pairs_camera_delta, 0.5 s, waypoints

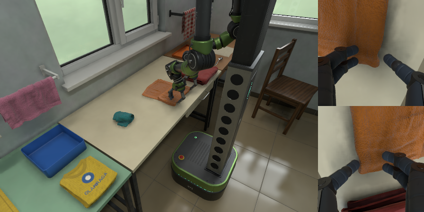R 222 -152 1453, -15 70 70, -81 -49 32, 38, tips 0 -28 146, 12 27 147, -12 27 147. L 116 -48 1331, -12 71 69, 81 47 -35, 43, tips 0 31 146, 12 -29 147, -12 -29 147. Base. Camera 979, -3 -78 -62

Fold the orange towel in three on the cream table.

R: position x=-6 y=-19 z=-10 rotation rx=-0.7 ry=+0.7 rz=-0.9 grip=+4 thumb thumb_x=+0 thumb_y=-1 thumb_z=+0 index index_x=+0 index_y=+3 index_z=+0 middle middle_x=+0 middle_y=+3 middle_z=+0 | L: position x=-3 y=-13 z=-8 rotation rx=-1.6 ry=+1.6 rz=-2.0 grip=+17 thumb thumb_x=+0 thumb_y=+9 thumb_z=+0 index index_x=+0 index_y=-9 index_z=+0 middle middle_x=+0 middle_y=-9 middle_z=+0 | base forward=+0 left=+0 turn_left=+0.0
